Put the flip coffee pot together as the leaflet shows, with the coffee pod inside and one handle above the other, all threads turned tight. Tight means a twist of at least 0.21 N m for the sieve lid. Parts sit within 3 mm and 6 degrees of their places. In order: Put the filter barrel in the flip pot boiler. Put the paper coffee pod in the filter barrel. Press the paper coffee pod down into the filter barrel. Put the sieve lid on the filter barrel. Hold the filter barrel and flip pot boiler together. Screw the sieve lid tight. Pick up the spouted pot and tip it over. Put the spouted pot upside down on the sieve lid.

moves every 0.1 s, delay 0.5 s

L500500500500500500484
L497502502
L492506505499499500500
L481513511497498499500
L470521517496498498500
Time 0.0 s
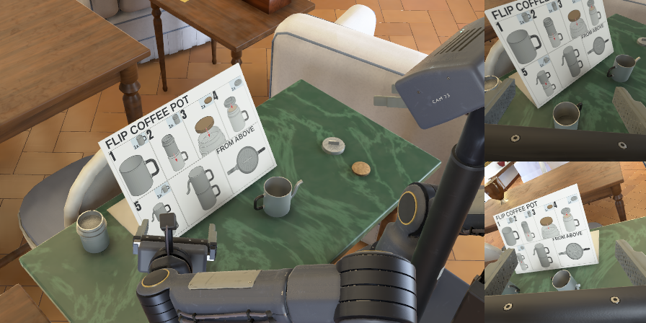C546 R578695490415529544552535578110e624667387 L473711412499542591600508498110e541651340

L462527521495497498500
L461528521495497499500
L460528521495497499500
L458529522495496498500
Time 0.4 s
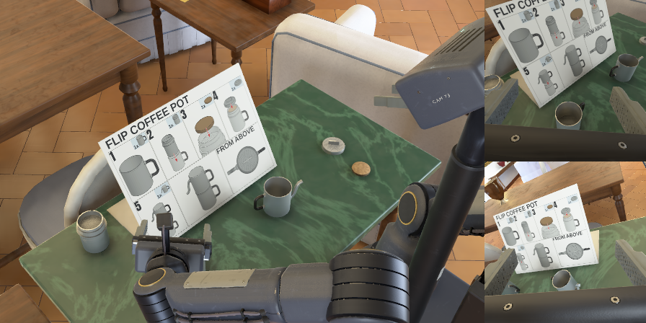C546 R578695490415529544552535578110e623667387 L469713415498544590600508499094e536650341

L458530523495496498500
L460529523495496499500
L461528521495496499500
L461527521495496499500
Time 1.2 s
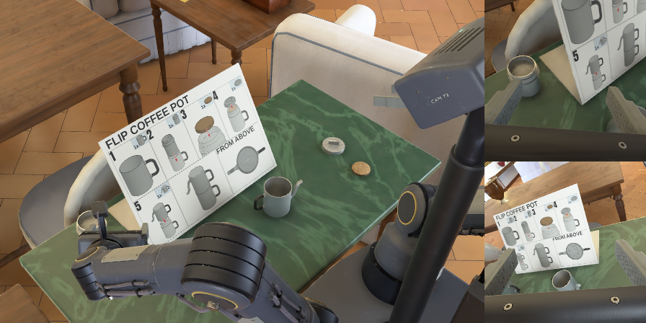C546 R578695490415529543552535578110e623667387 L436738432494557582600502506094e492655354

L489507505
L496502501500499500500
L499499500500499500500
L501499500
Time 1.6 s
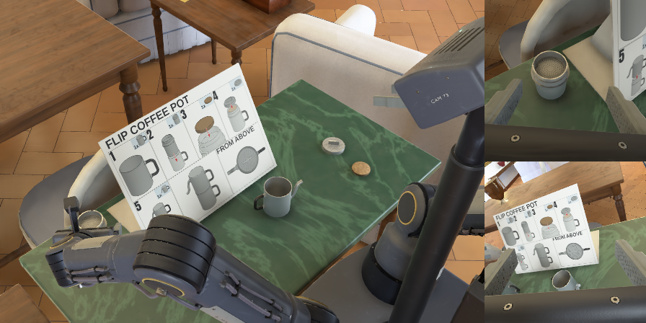C546 R578695490415529543552535578110e623667387 L420749441492562578599500510094e477663363

hold
hold
hold
L501498499
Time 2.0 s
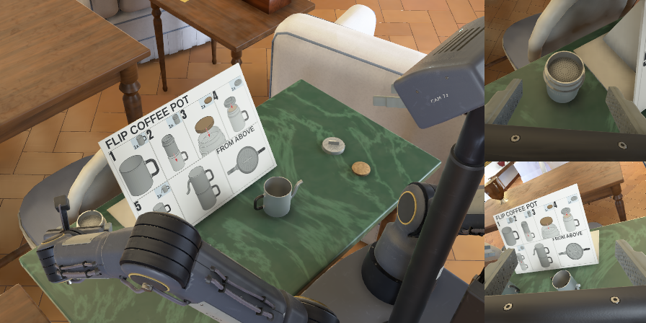C546 R578695490415529543552535578110e624667387 L417751442491563577599500511094e474665365

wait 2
L501500501
L501503505
L500506510
L499511516
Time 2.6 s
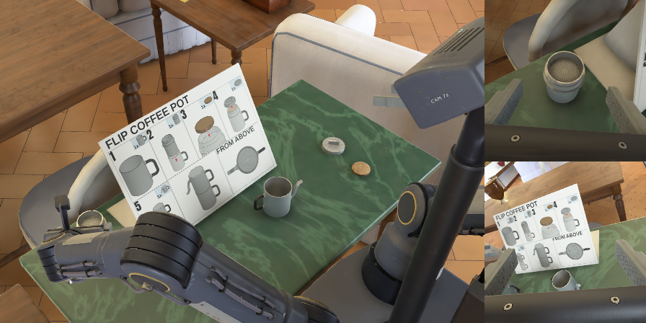C546 R578695490415529543552535578110e623667387 L417750442491563577599500511094e475664365

L498515521
L498517524
L499517524
L499514519
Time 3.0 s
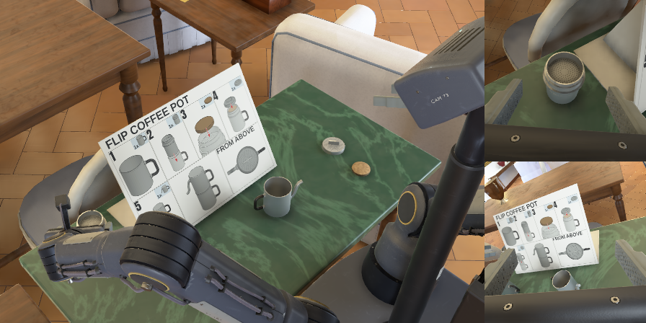C546 R578695490415529543552535578110e623667387 L417752444491563577599500511094e473665366

L499511514
L500506508
L501503504
L501501502
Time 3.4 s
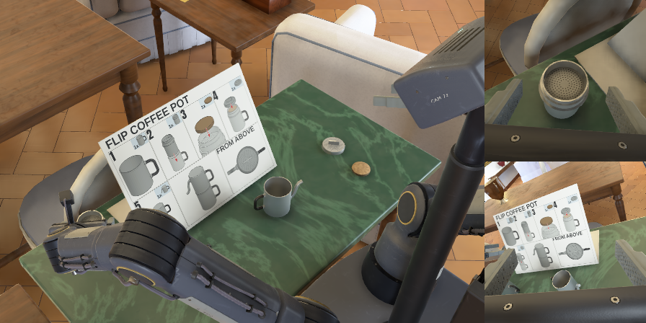C546 R578695490415529543552535578110e623667387 L416759453491563577599500511094e468671372

hold
hold
L501499499500500500460
L501499499500500500460
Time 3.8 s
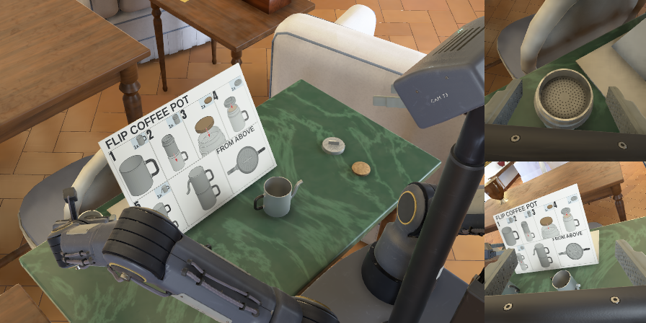C546 R578695490415529543552535578110e623667387 L415763458491563577599500511094e465674375

L501499499500500500460
L501499500500500500460
L501499500500500500460
L501499500500500500460
L501499500500500500490
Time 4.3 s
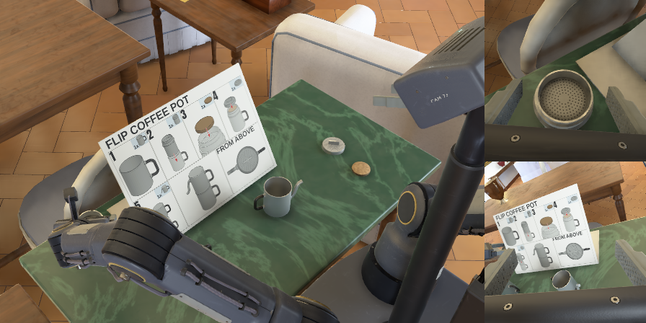C546 R578695490415529543552535578110e623667387 L415763458491563577599500511092e465674375

L501499500500500500490
L501499500500500500490
hold
hold
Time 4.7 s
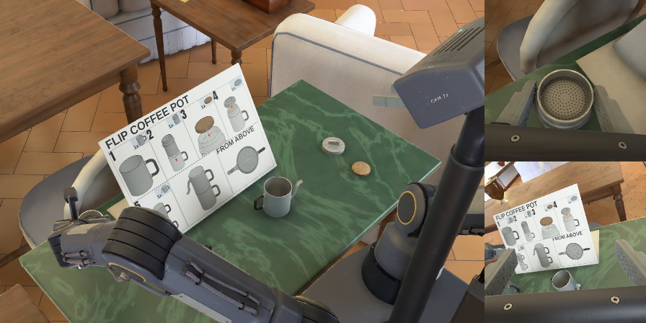C546 R578695490415529543552535578110e623667387 L415763458491564577599500512063e465674375

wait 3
R503507502500500498463 L501494499
R505516505500499496500 L501488498
R507528508501498494500 L505480493
R510539511501498491500 L511475486500501500500
R512546513501498489500 L518475475500503500500
R512549514501498488500 L523478466500504500500
R512551514501498488500 L527480460500504500500
R513550513501497488500 L528481460500504500500
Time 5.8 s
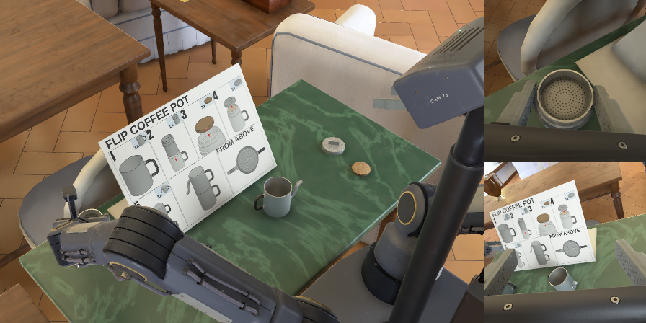C546 R579700491416533543553533578103e625664391 L415760457491563577599500512063e468671374

R513551514501497488500 L528482459500504500500
R513550515501498488500 L528482459500504500500
R512550514502498488500 L528482459500504500500
R513550514502498487500 L527482460500504499500
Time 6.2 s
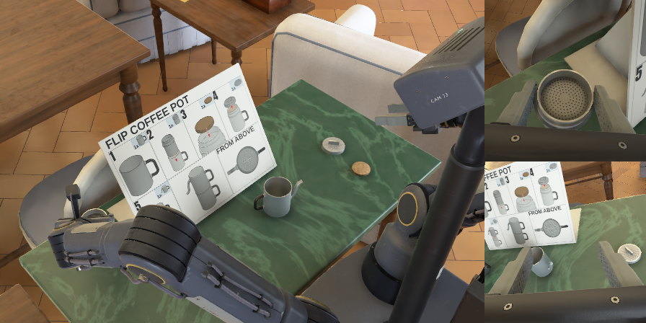C546 R583720497420545540554523581073e629657406 L423750446494563577600500508063e478662364

R512547513501498488500 L521487470500503499500
R511544513501498489500 L513492481
R509534510501498491500 L506496492500501500500
R506521506501499494500
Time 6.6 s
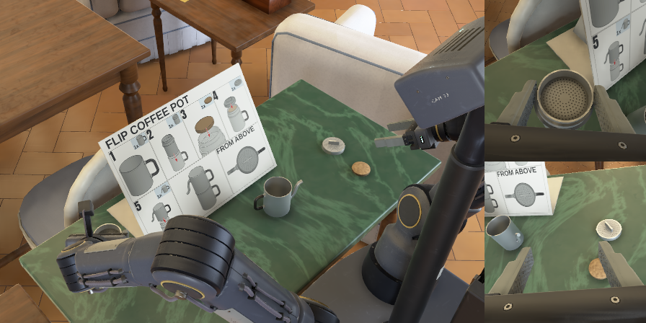C546 R588741503427557538554512584073e632652429 L435742429498563577600500503063e492655354

R504510503 L500499498
hold
hold
R500499499
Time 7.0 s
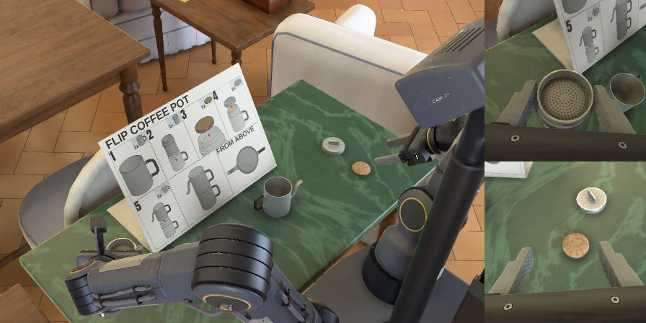C546 R592761509436567537552502586073e622650457 L443737418500563577600500500063e500652350

hold
hold
hold
R500499499
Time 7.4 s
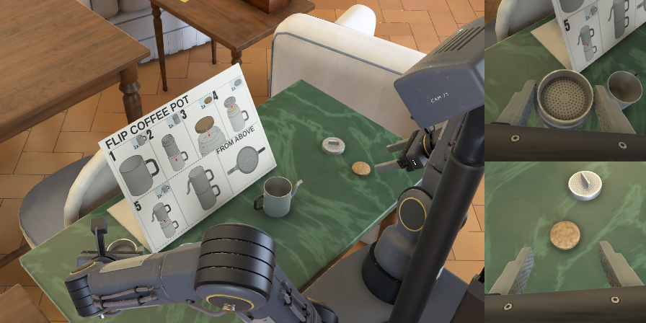C546 R594765510438569537551500586073e618651463 L443737418501563577600500499063e500652350

hold
hold
hold
L505500502
L512500505
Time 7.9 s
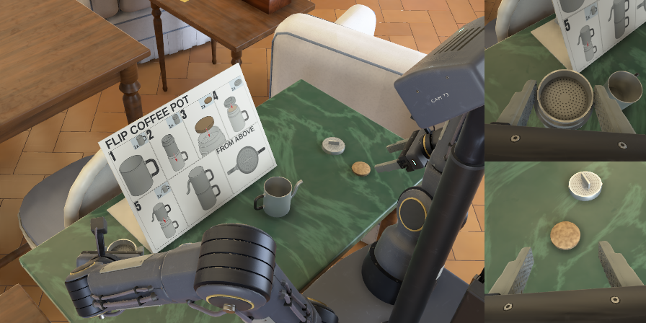C546 R593765510438569537551500586073e619651462 L443737418501563577600500499063e500652350

L521500510
L530500515
L534500518
L536500518
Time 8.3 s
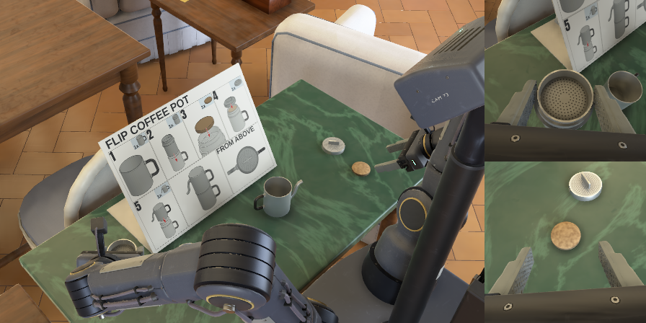C546 R593765510438569537551500586073e619651462 L443737418501563577600500499063e500652350

L537501518
L535501518
L530502516
L524504512
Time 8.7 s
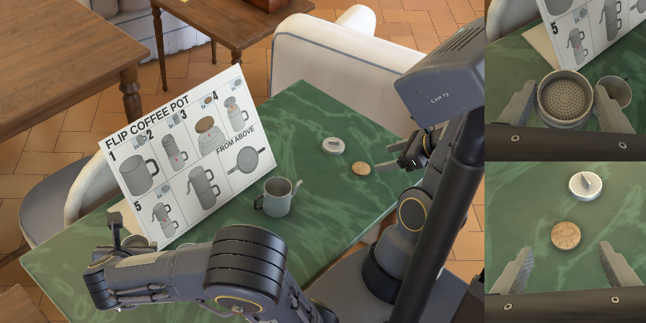C546 R593765510438569537551500586073e619651462 L453738423501563577600500499063e506651348

L516507507
L510509504
L505510502
L502510500
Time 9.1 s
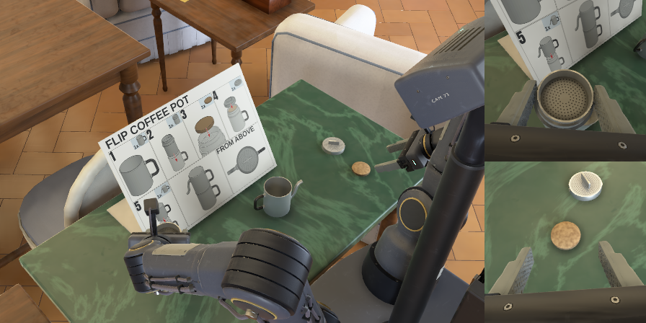C546 R593765510438569537551500586073e619651462 L466738431500563577600500499063e510650346

L501508499
L500505499500500499500
hold
hold
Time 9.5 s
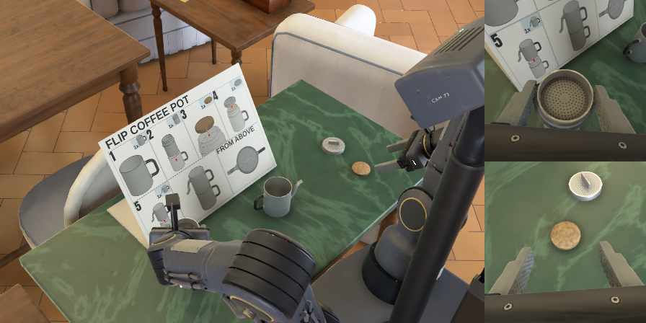C546 R593765510438569537551500586073e619651462 L473741435501563577600500499063e510650346

hold
L500505499
L500512499
L500520500
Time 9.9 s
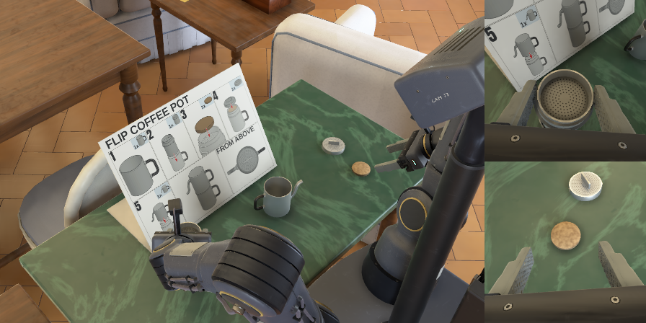C546 R593765510438569537551500586073e619651462 L474745435501563577600499499063e506651348

L501524500
L501524499
L500520499
L501514499
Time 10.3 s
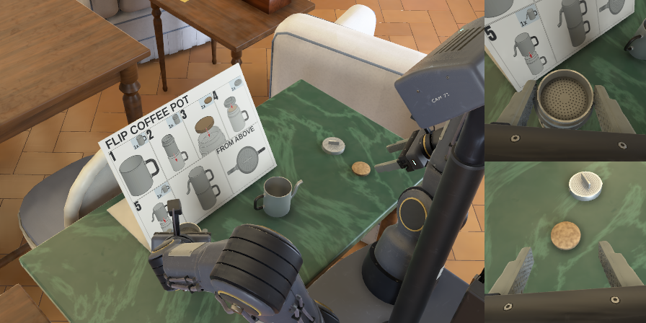C546 R593765510438569537551500586073e619651462 L474747435501563577600499499063e504651349

L501508499
L501503499
hold
hold
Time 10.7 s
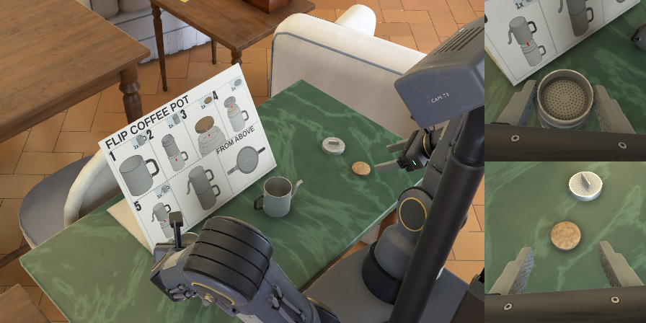C546 R593765510438569537551500586073e619651462 L473756435501563577600499499063e494653355

L500500499500500500500
hold
hold
hold
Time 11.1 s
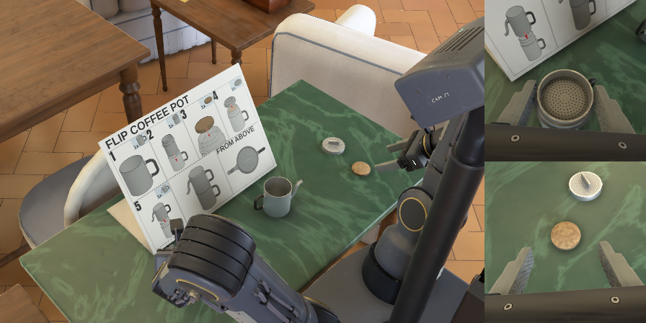C546 R593765510438569537551500586073e619651462 L474759435501563578600499499063e492654356

hold
hold
hold
hold
L500499499500500500531
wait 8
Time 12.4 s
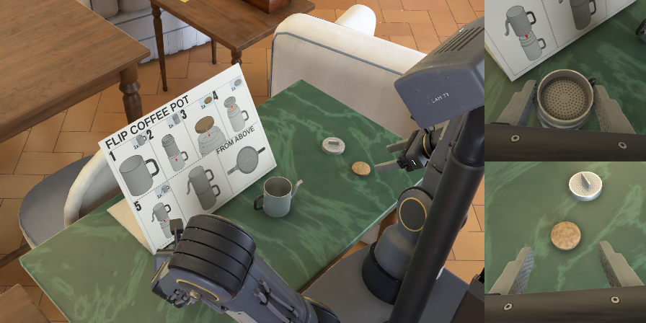C546 R593765510438569537551500586073e619651462 L473759435501563578600499499066e493654355

R499502500 L501498497
R495505502 L501495492
R490511506 L499489484
R486516508 L498481475
R484519510 L496475469500502500500
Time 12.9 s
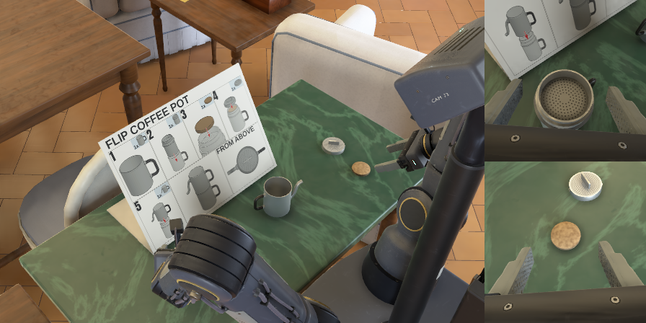C546 R593765510438569537551500586073e619651462 L473759435501563578600499499094e493654355

R483521511 L492473465500503500500
R484518509 L485477467500504500500
R487514507 L479482471500504500500
R491509505 L470489477501505500500
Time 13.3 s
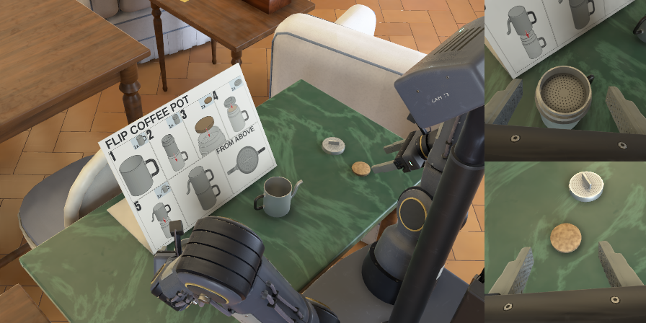C546 R590768512438569537551500586073e613653472 L473756430501563578600499499094e500652351

R495505502 L463497485501505500500
R498502501 L458506494501505500500
L456511500501505500500
L462512504501504501500
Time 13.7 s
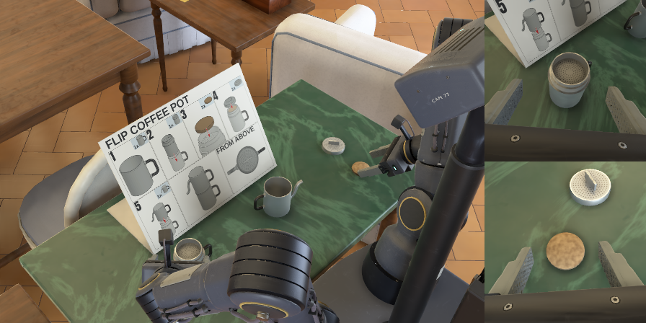C546 R583776516438569537551500586073e604660485 L469745417504563578600500495094e512650346

L473509504500503501500
R501499499 L485505502
hold
L499500500
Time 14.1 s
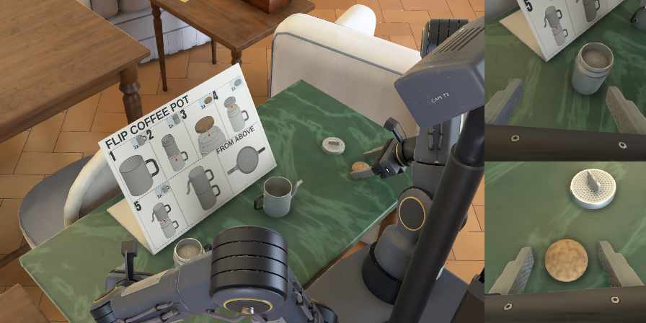C546 R581779517438569537551500586073e603662488 L453745411510562578599500487094e496653351

R501500499500500500472
hold
hold
hold
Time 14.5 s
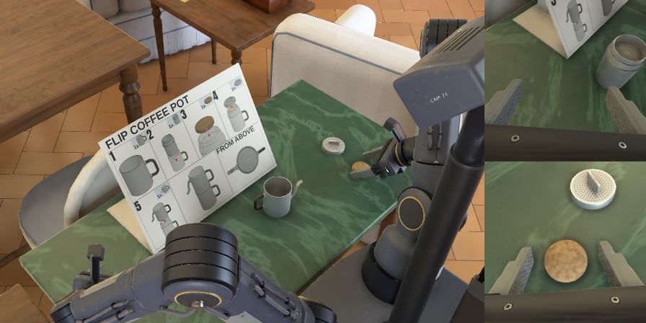C546 R581778517438569537551500586073e603661488 L443749413513562578599500483094e488657354

L501499499
hold
hold
hold
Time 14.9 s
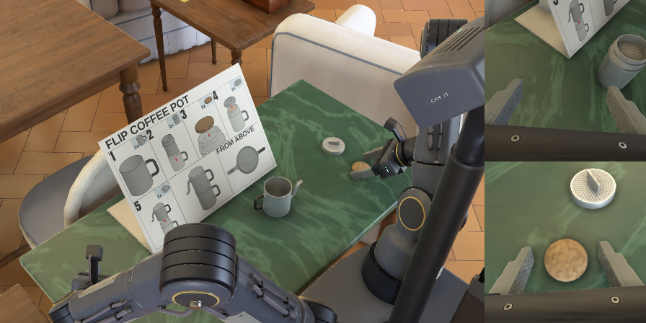C546 R581779517438569537551500586073e603662488 L442749413513562578599500484094e488657354

R500494500
R499488499
R496481492500498500500
R490475485500495500500
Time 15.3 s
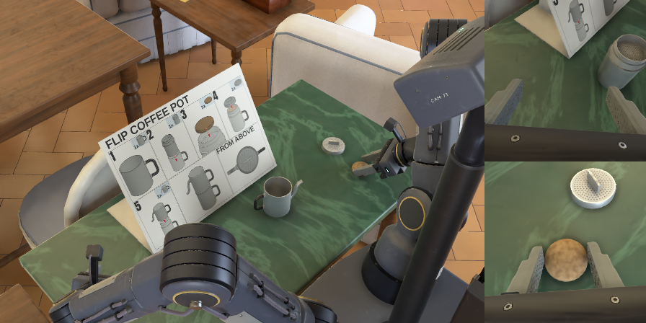C546 R581779517438569537551500586048e603662488 L442749413513562578599500484094e488657354

R482475476500492500500
R476478468500490500500
R472481464500488500500
R470482462500488500500
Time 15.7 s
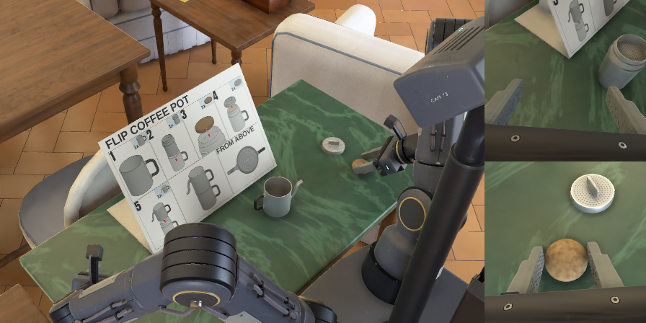C546 R580774516438569536550500586048e606657481 L442749413513562578599500484094e488657354

R468482461499487500500
R467482461499487500500
R467483462500487500500
R467484464500488501500
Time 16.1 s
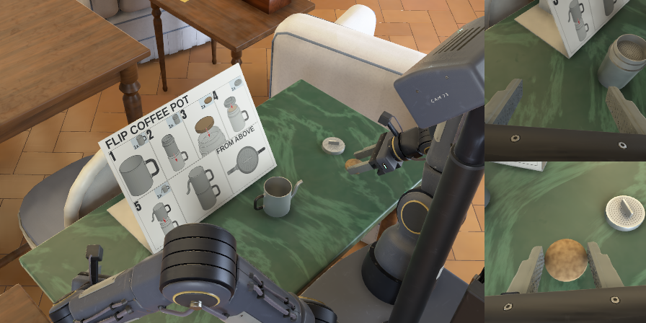C546 R571765504434569528538499592048e618651462 L442749413513562578599500484094e488657354

R464485464500488501500
R463487465500487501500
R462488466499487500500
R463489469499488500500
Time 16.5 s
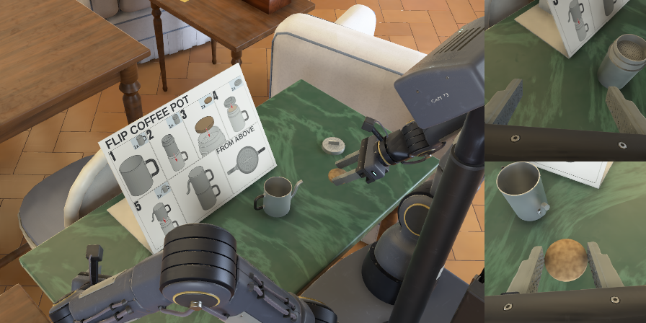C546 R557757488430570515521500598048e631652449 L442749413513562578599500484094e488657354

R463490471500489501500
R462491472499488501500
R458492472499487501500
R457494473499487501500
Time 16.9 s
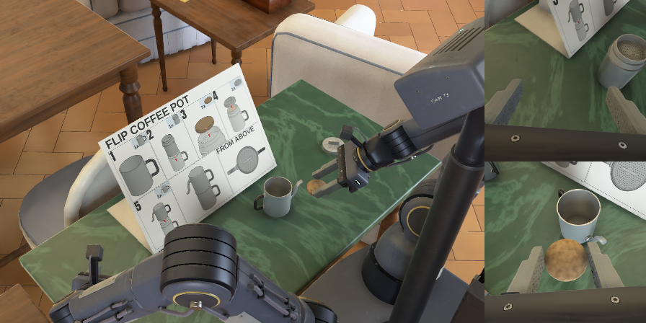C546 R541752473429570502502500600048e631652451 L442749413513562578599500484094e488657354

R456495474500488501500
R456495476500488500500
R458496478500488500500
R457497478500488501500
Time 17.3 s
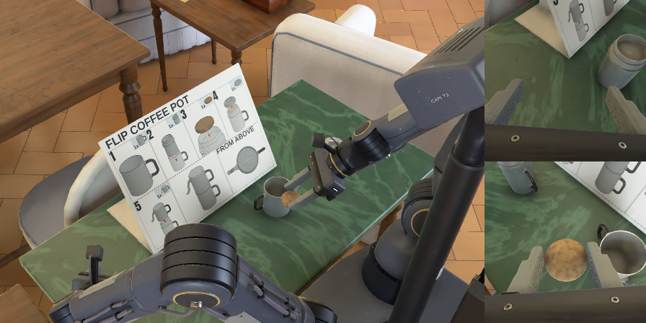C546 R525749461429570489485500599048e619650459 L442749413512562578599500484094e488657354

R457498479499488501500
R458498480499488500500
R468498485500491500500e466504493
R481499491500495501500e480503494
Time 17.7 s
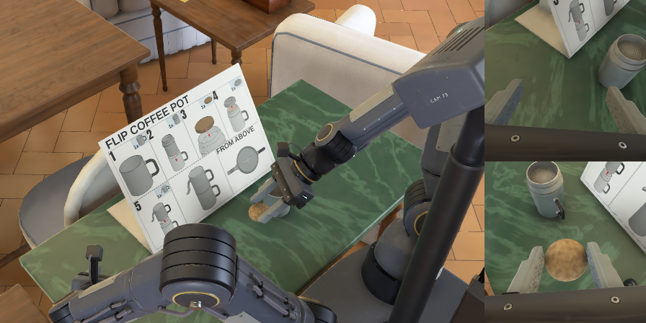C546 R506747450432570477468500595048e600649464 L442749413512562578599500484094e488657354

R492499497e490502498
Re497500501
hold
R502500500
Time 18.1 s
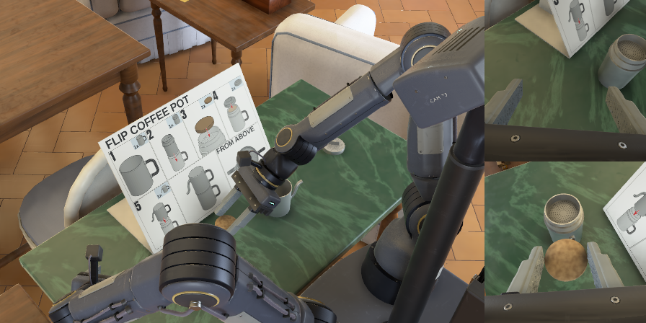C546 R489747441437570466453500588048e583651463 L442749413513562578599500484094e488657354

hold
hold
R502499500
hold
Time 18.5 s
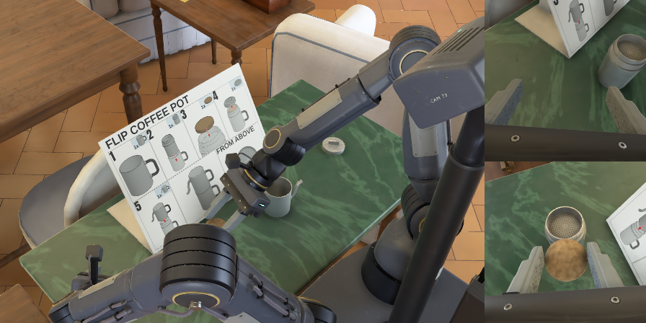C546 R487747440437569465451500587048e580651462 L442749413513562578599500484094e488657354

R502499500
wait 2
R497500497
R491501494
R481502489
R475502486
R474504485
R479505488
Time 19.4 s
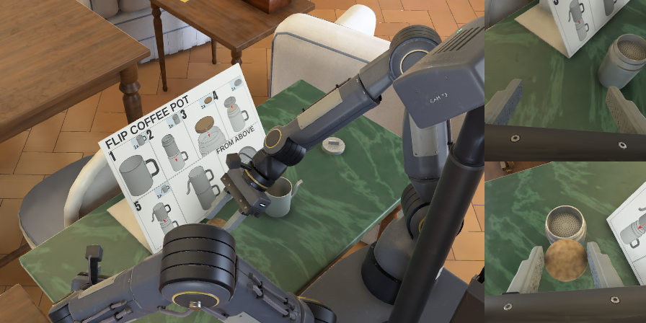C546 R487747440437569465451500587048e580651462 L442749413513562578599500484094e488657354

R486506492
R492508496
R497510498
R500509499
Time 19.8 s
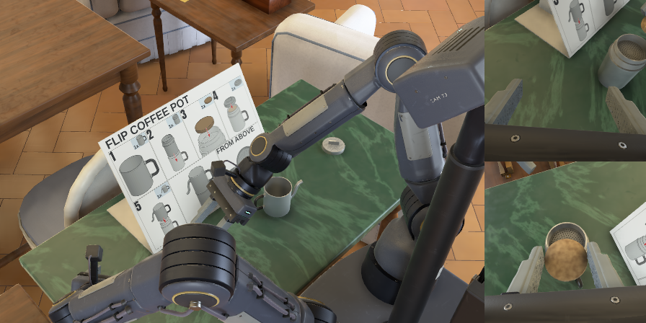C546 R477749434437570465451500587048e571654459 L442749413513562578599500484094e488657354

R501507500
R501504500
hold
hold
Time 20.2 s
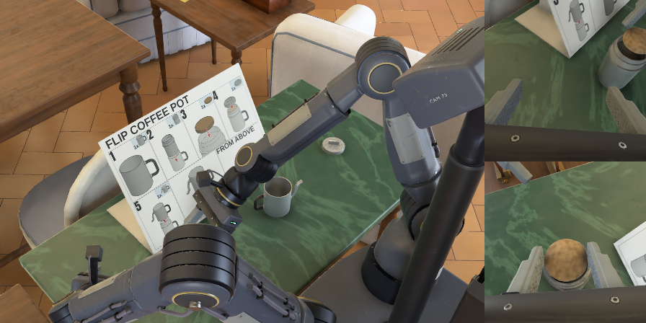C546 R472752432437569465451500587048e565656460 L442749413513562578599500484094e488657354

hold
R502500500500500500517
hold
hold
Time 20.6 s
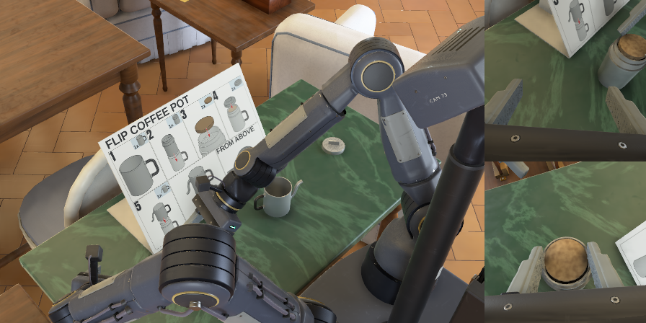C546 R472755432437569465451500587048e563658463 L442749412513562578599500484094e488657354

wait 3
R503497501
R507492503
R514486509501501499465
R521480517501502497500
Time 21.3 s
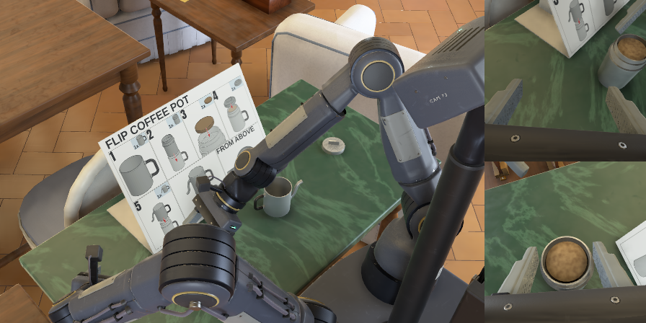C546 R472755432437569465451500587065e563658463 L442749413513562578599500484094e488657354

R526476524501504495500
R531475531501505493500
R532477535501506491500
R532480536502506491500
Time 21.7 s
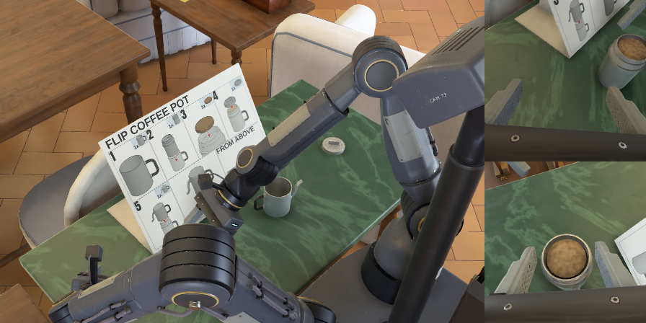C546 R474753433437569465451500587065e565657462 L442749413513562578599500484094e488657354

R533483537502506491500
R535487538502506491500
R535492539502507491500
R535497539502507491500
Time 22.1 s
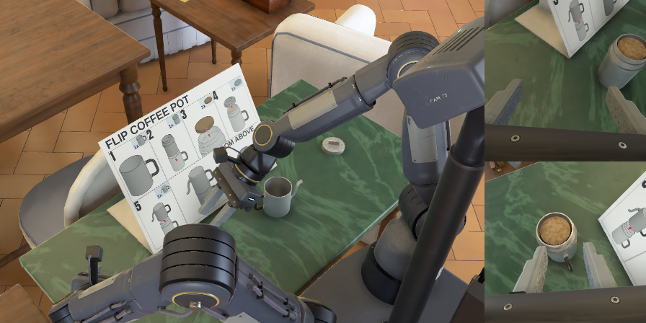C546 R486742446442576471458503591030e582649453 L442749412513562578599500484094e488657354

R534501539502506491500
R536504540502506491500
R536506540502506491500
R535507538501506492500
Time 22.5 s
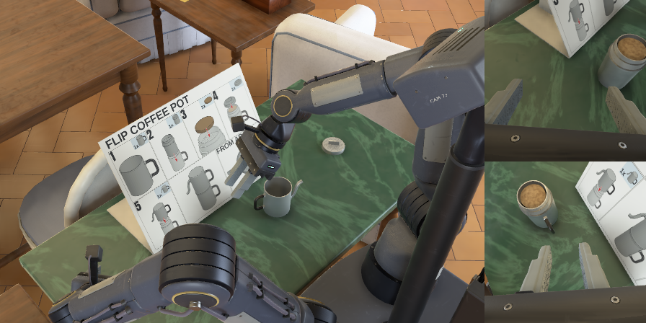C546 R500736462449583478467505594030e593647452 L442749413513562578599500484094e488657354

R535508539502506492500
R537510540502506491500
R535511538502506491500
R534511537502506491500
